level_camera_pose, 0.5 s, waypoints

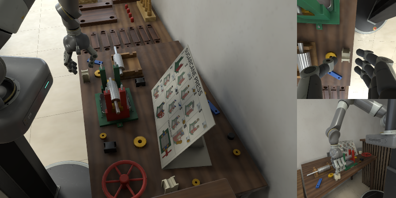R -319 740 921, 0 100 -1, -97 0 -25, 53, tips 0 -39 176, 30 37 178, 0 37 178, -30 37 179. Base. Camera 845, 0 73 69, 100 0 0
R420685480500600499403500475053t500500500i500500500m500500500r500500500 B500500500

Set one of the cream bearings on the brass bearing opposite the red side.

R420689482500600500403500475053i500501500r500501500 B500500501
